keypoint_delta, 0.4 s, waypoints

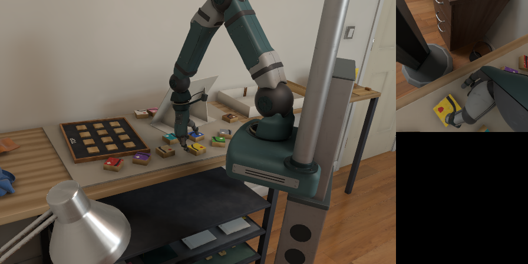R 29 635 1327, 45 80 40, -39 58 -72, 45, tips 15 6 125, 15 87 125, 6 44 74. Base. Camera 708, 3 41 91, 100 -8 0

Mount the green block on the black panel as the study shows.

R575491584468537476502502456t500499500i500501500m500500499 B500500500
